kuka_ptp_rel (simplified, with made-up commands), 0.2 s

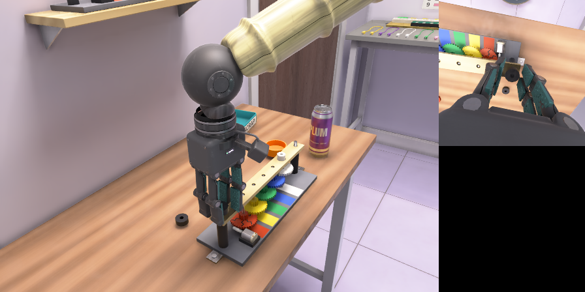R joints 140 5 54 98 -38 -64 63, 637 159 109, 0 1 -100, -2 100 1, 35. Torso joints 399. Camera 294 456 488, 65 -57 -50, -69 -72 -6

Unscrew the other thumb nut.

PTP_REL {A1 3.32, A2 -2.64, A3 -4.24, A4 -0.03, A5 5.62, A6 2.57, A7 18.58}
